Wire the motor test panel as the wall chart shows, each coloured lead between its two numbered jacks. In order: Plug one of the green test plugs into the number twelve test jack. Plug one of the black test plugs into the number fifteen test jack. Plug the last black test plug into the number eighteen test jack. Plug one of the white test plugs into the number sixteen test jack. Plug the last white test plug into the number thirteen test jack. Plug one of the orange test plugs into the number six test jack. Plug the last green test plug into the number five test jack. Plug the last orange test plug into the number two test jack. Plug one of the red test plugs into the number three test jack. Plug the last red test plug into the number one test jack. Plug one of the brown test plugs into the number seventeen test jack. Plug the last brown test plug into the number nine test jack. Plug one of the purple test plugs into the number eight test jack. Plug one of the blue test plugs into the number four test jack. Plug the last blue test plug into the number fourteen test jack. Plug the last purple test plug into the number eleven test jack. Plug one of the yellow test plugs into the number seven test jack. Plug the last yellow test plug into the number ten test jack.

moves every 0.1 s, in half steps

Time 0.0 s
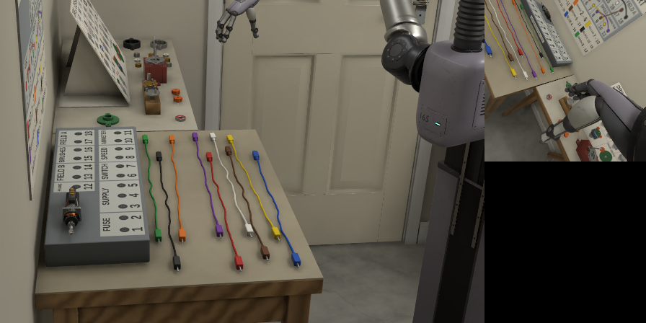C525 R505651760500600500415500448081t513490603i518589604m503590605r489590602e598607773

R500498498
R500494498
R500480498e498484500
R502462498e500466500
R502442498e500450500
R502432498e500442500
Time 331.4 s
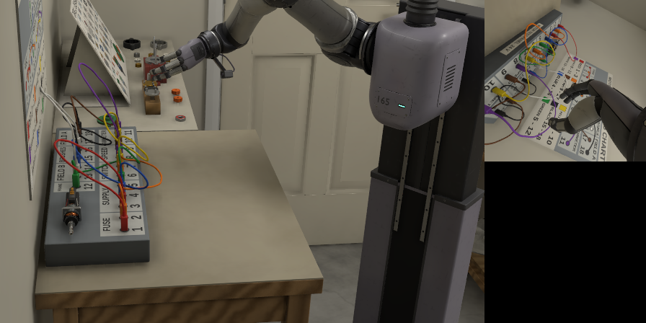C525 R460651683410542509485488402040t512513604i520565605m505566605r491534555e524590647

hold
hold
hold
hold
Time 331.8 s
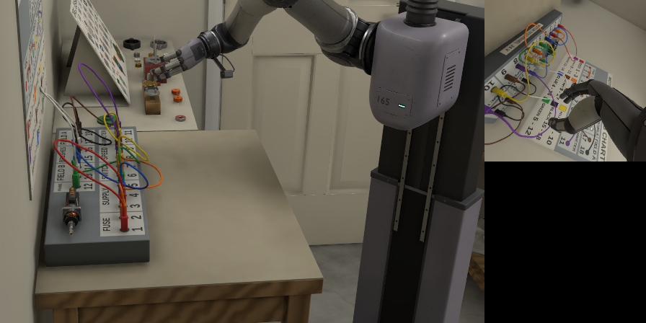C525 R460651683410542509485488402040t512513604i520565605m505566605r491534555e524590647

done
